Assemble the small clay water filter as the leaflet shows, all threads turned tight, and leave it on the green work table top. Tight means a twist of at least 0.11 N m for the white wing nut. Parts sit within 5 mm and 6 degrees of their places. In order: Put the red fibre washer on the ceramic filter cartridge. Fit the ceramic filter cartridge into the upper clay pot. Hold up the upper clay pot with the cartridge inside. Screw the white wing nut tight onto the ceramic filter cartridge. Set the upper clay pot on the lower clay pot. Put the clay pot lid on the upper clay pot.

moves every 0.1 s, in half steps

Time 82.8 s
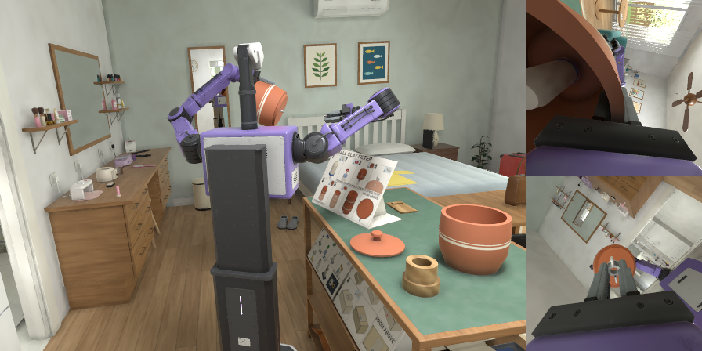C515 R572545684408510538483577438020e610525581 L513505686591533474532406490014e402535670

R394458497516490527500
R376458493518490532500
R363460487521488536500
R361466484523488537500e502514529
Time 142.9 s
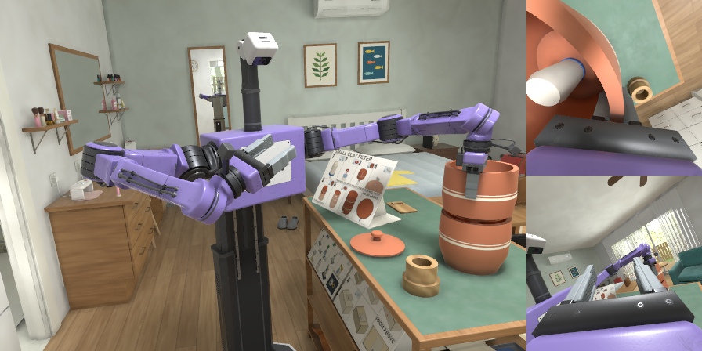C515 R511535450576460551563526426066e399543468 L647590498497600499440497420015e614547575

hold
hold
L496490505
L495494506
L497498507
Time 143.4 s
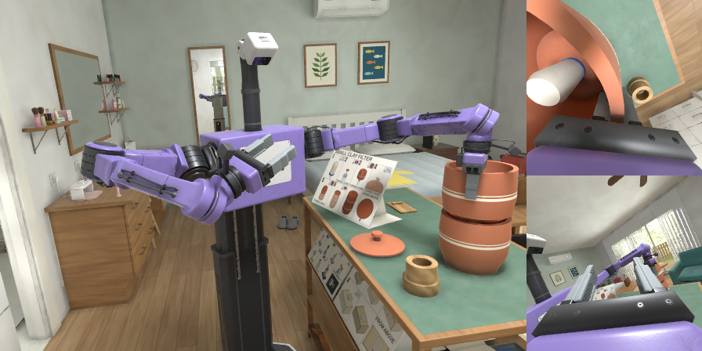C515 R511535450576460551563526426066e399543468 L647590498498600499440498420015e614547575

L497502507510500493500
L497502507
L495502506
L496502505
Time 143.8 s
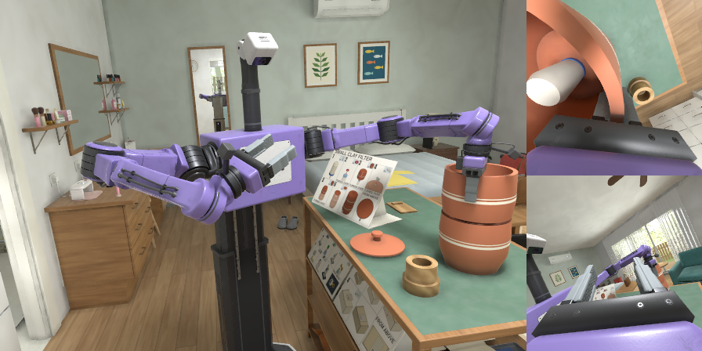C515 R511535450576460551563526426066e399543468 L648593499497600499440498420015e614548575

L496502505
L496502505
L496502505
L496502505
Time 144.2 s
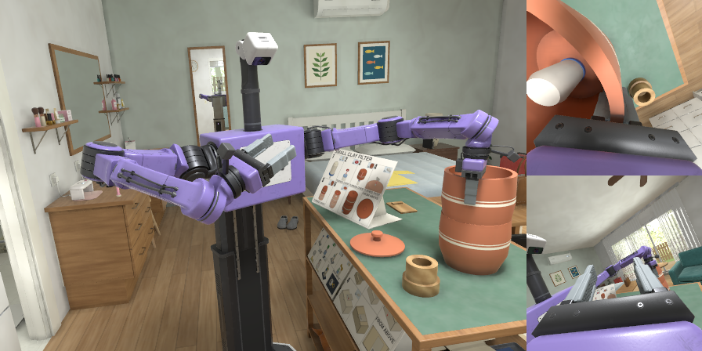C515 R511535450576460551563525426066e399543468 L647594499498600499440498420015e615548576

L496504505
hold
L497486501
L497486503
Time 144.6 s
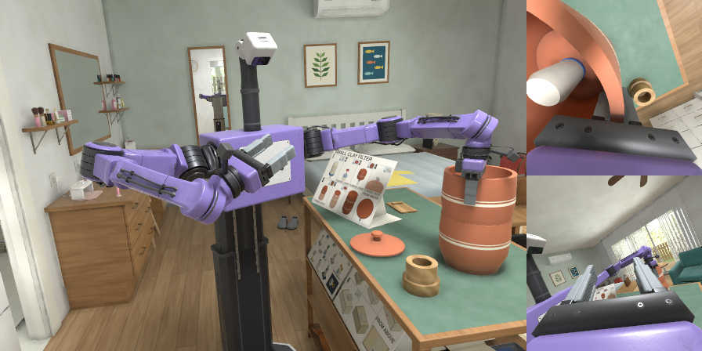C515 R510535450576460551563525426066e399543468 L647594498498600499440498420015e614548575

hold
hold
hold
hold
L496498505500500500531
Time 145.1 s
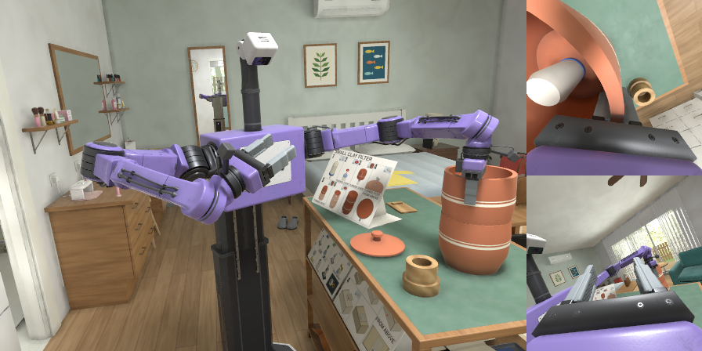C515 R511535450576460551563526426066e399543468 L647594498497600499440498420015e614548575

hold
hold
hold
hold
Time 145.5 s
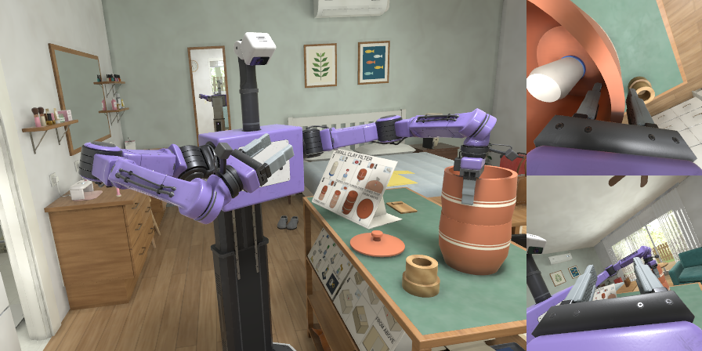C515 R510535450576460551563525426066e399543468 L647593499497600499440497420046e615548576

hold
hold
hold
L499496502
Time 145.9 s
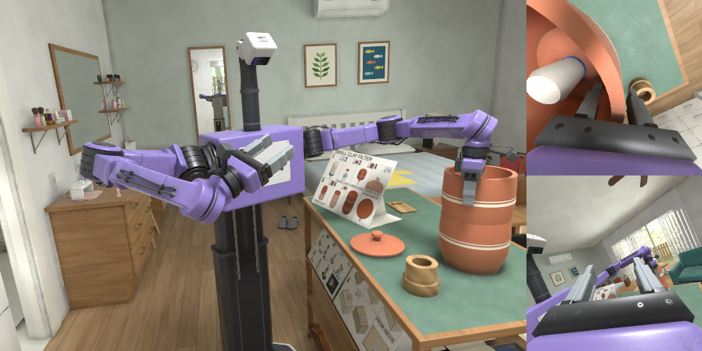C515 R510535450576460551563525426066e399543468 L647594499497600499440498420046e614548576

L500482500
L500462500
L500436500
L500412500
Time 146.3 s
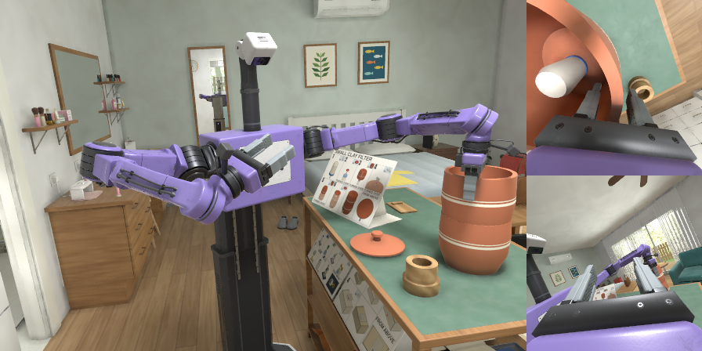C515 R510535450576460551563525426066e399543468 L647589499497600499440498420046e614546575

L500396500
L496390498
L484398486500502496500
L466414469500504489500e480462471
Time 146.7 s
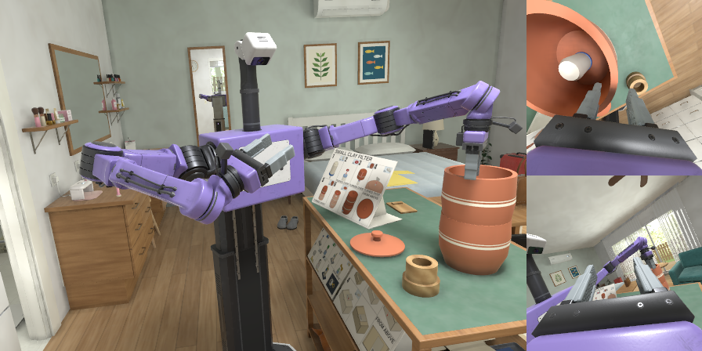C515 R510535450576460551563525426066e399543468 L646573498498600499439498420046e612540572

L443452446499506482500e484478471
L420492429500508476500
L404526420499512473500
L394546418497514472500
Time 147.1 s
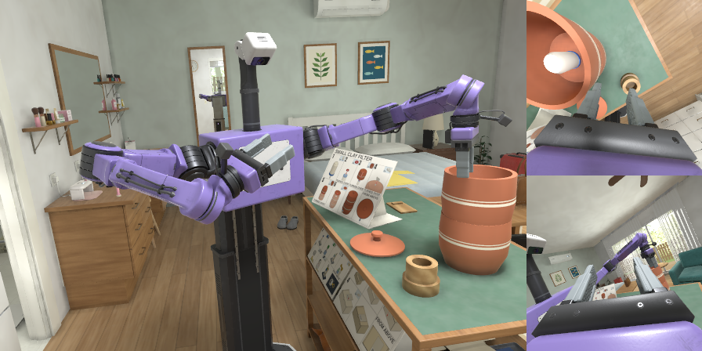C515 R510535450576460551563525426066e399543468 L635571488510600499436505423046e609537568

L388558422493518473500
L385562429491520476500e497518481
L383566439488522477500
L379568448487526481500
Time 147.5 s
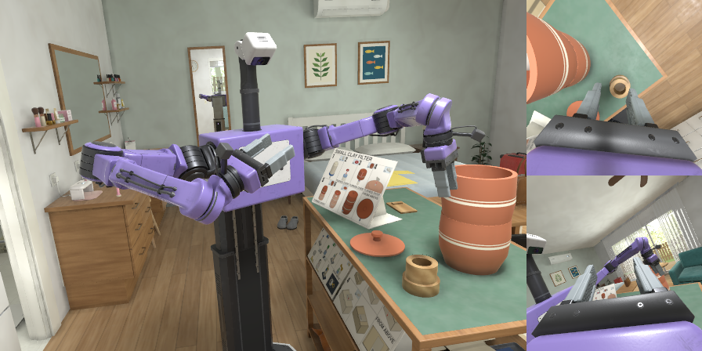C515 R510535450576460551563525426066e399543468 L618580478523597493430511429046e609538565

L375570457486528483500
L371572465486530487500e500524485
L370574477487530490500e501530483
L369576485487532494500
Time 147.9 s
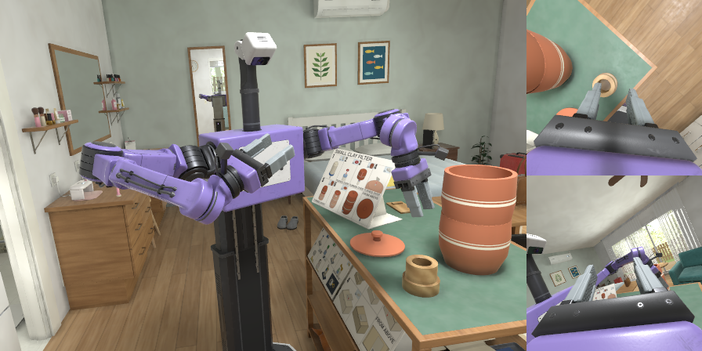C515 R510535450576460551563525426066e399543468 L600591472528594483421513440046e609541562

L368576496488534497500
L366576506487536499500
L367574518490536502500
L367572528491536505500e503534493
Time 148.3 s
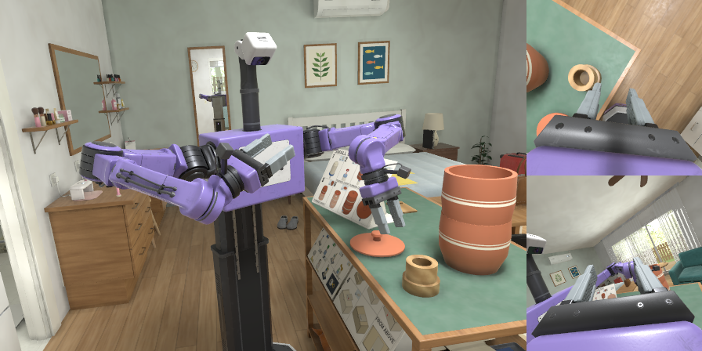C515 R510535450576460551563525426066e399543468 L580602473525593473412510454046e609545560

L368572540491536509500e504540495
L370570547493536510500e507542499
L378564553494534513500e506538501
L388558555497532512500e502532496
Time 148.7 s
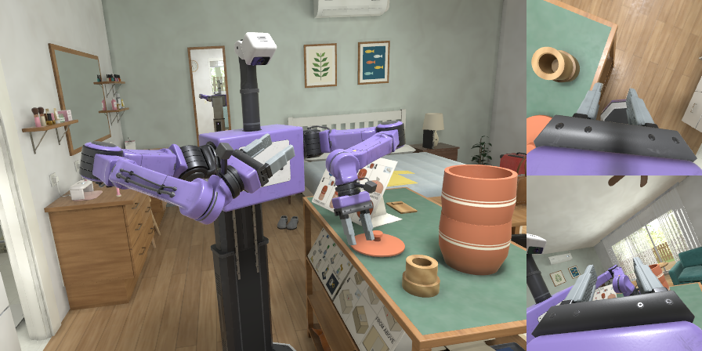C515 R510535450576460551563525426066e399543468 L561612479516593466405505470046e609551559

L408546549500526511500e502530496
L428536538499522508500e503526499
L454522524499514506500e501518498
L476512514e500506500
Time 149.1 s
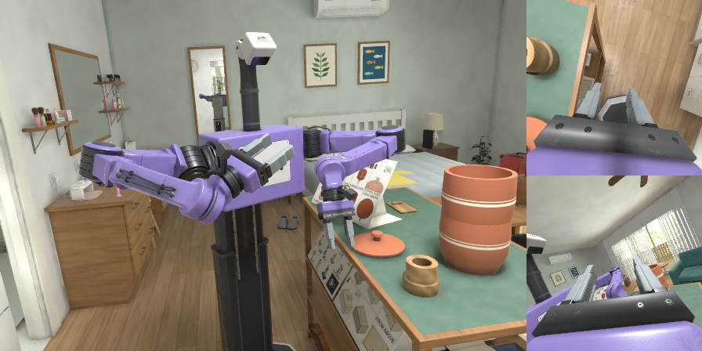C515 R510535450576460551563525426066e399543468 L551618485508593464402501481046e609555559

Le500502500
hold
hold
L500500500
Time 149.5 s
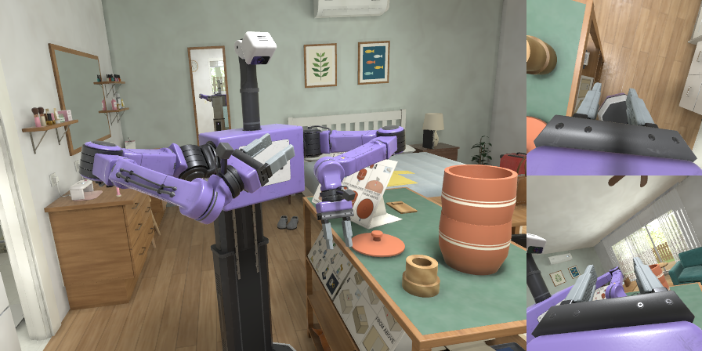C515 R510535450576460551563525426066e399542468 L550618485507593464402500481046e609555559

hold
B500500506
B500500516
B500500530
L504500502 B500500542
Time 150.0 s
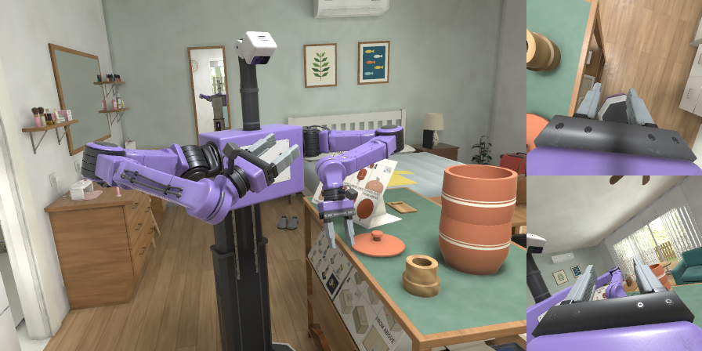C515 R514535451574460554565525429066e403542465 L553618488509593464403500478046e610555564

R505500502 B500500554
R505500502 B500500564
B500500572
L501500503 B500500578
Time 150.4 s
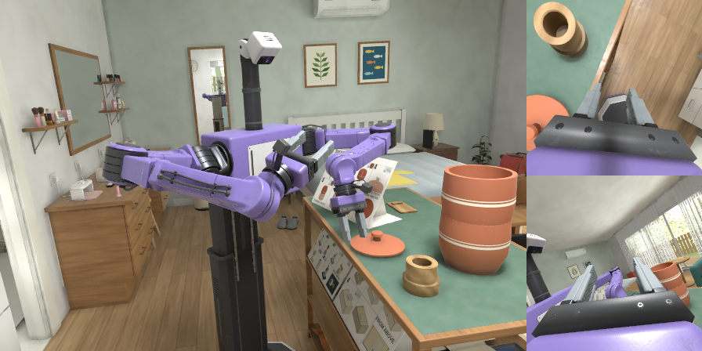C515 R535535458564460565576525441066e423542453 L567618501514593466408500462046e610555585

R501498503 B500500582
R501498503 B500500585
B500500586
B500500585
